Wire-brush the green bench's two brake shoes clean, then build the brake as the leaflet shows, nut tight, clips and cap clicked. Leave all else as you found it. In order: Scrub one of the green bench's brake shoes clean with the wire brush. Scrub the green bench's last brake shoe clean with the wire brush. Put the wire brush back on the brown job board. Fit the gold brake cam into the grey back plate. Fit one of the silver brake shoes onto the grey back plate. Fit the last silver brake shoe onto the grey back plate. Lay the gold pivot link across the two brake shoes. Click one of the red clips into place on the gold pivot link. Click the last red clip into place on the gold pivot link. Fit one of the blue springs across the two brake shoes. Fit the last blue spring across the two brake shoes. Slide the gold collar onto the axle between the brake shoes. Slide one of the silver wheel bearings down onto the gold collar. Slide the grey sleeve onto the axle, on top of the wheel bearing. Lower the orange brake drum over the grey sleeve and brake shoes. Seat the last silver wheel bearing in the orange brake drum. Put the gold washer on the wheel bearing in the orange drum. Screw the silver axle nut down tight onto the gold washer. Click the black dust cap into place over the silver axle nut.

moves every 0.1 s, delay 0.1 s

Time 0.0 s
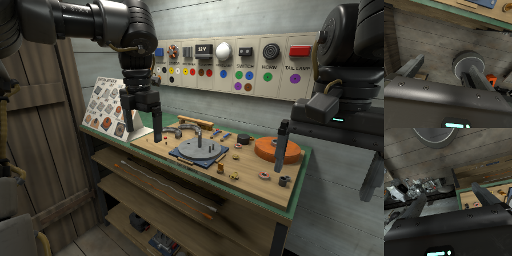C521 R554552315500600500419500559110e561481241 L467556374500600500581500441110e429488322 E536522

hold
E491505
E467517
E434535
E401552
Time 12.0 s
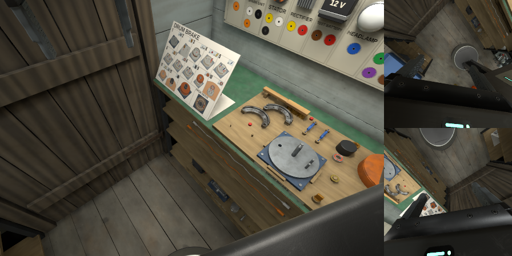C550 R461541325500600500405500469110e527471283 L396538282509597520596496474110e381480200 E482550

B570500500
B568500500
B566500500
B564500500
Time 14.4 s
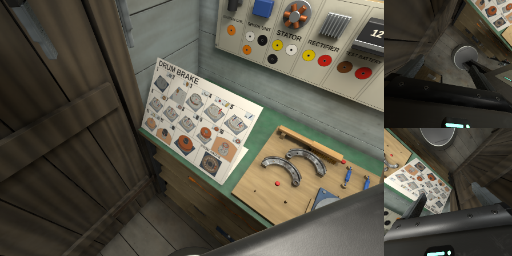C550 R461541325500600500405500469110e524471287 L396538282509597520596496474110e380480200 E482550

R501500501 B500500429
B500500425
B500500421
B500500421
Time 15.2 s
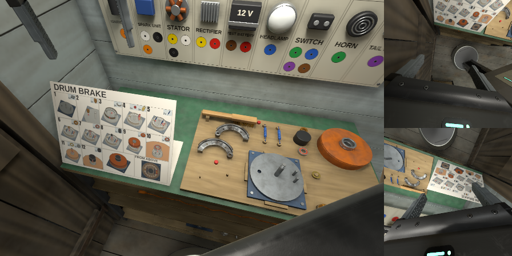C550 R462541325500600500405500469110e524471287 L396538282509597520596496474110e380480199 E482550

B500500428
L500499499 B500500431
B500500435
B500500442
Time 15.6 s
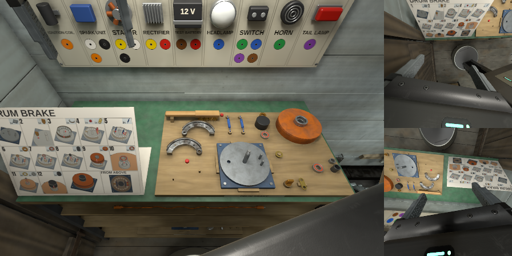C550 R462541325500600500405500469110e524471287 L396538282509597520596496474110e380480200 E482550

B500500450
L500500499 B500500458
B500500465
L499500498 B500500473
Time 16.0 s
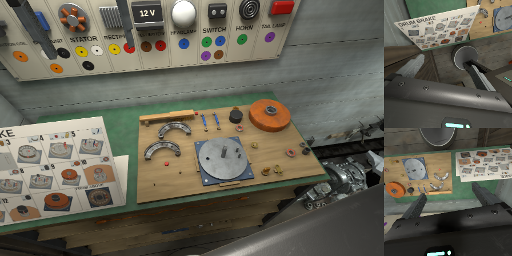C550 R462541325500600500405500469110e525471287 L396538282509598520596496474110e380480202 E482550

R499500499 B500500482
B500500491
hold
hold
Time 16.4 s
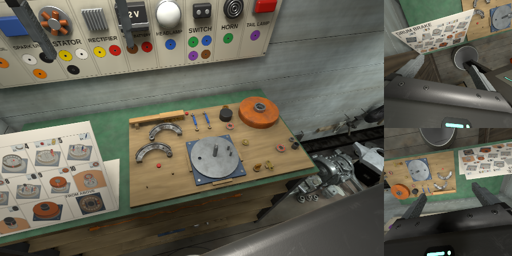C550 R461541325500600500405500469110e526471286 L396538282509597520596496474110e379480203 E482550

L500500499
hold
hold
R501501501500501500500
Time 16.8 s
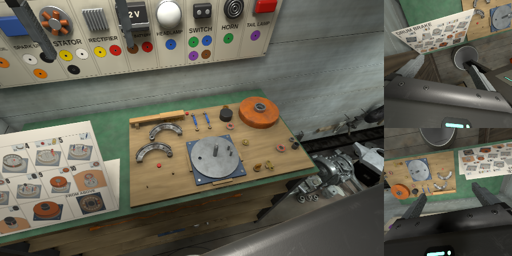C550 R461541325500600500405500469110e526471287 L396538282509597520596496474110e380480203 E482550

R502506504500508500500
R503511508500517500500
R504518512500526500500
R505523516500532500500
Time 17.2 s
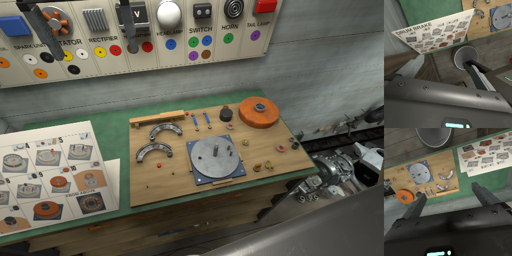C550 R462544327500600500401500486110e526472289 L396538282509597520596496474110e380480203 E482550

R506525517500535500500
R506524517500535500500e501513527
R506525517500536500500e502516530
R506524516500535500500e502516528
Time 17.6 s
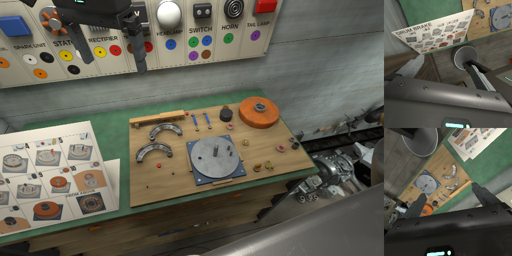C550 R464555334500600499407501537110e526476299 L396538282509597520596496474110e380480203 E482550

R506525516500535500500
R506524517501535500500
R506525517500536500500
R506524516500535500500
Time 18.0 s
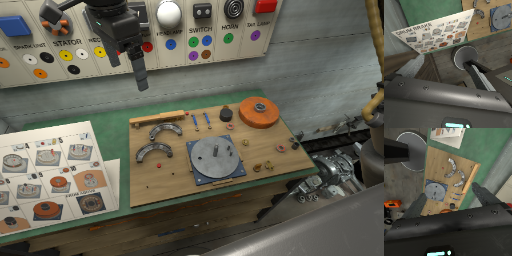C550 R467566341500600500438500579110e527483310 L396538282509597520596496474110e379480203 E482550

R506524516500535500500
R506525517500536499500
R506525517500536499500
R506525516501535500500
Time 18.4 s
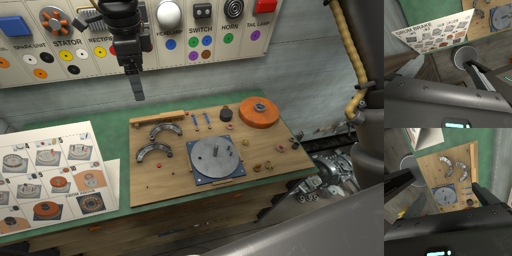C550 R469577348501600499487501599110e528492320 L396538282509597520596496474110e379480203 E482550

R506524516501535500500
R506524516500535500500
R506525517500536500500
R505525517500535500500
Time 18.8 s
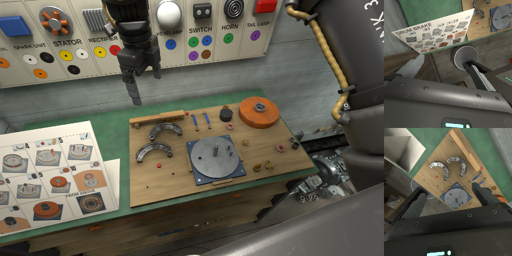C550 R472587355500600499539501592110e528501328 L396538282509597520596496474110e379480203 E482550

R505524516500535500500
R506525517500536500500
R506525517501535500500e502520511
R506524516501535500500
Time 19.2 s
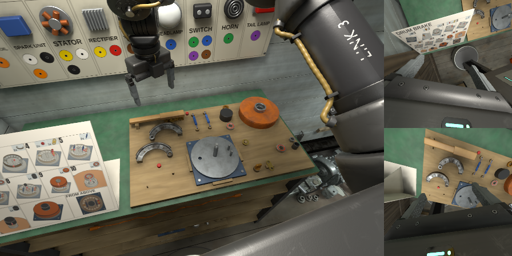C550 R474598362500600499580501560110e529512335 L396538282509597520596496474110e380480203 E482550

R506524516500536500500
R506524516500535500500
R506525517500535500500
R506525517500536500500
